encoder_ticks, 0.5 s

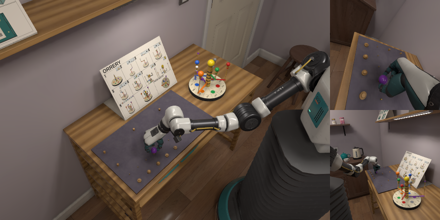R joints 47 -13 50 -4 -60 -8, 678 -82 841, 0 0 -100, 96 26 0, 14, tips 15 25 124, 15 65 125, 6 44 68, -10 40 60, -21 40 55. Torso joints 353. Base. Camera 648 613 1902, -2 -67 -75, -100 3 0
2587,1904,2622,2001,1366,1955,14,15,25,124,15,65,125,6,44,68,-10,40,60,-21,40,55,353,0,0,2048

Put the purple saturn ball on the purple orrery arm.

2588,1902,2622,1999,1365,1956,0,16,39,120,17,52,121,6,44,64,-10,41,58,-21,41,52,353,0,0,2048
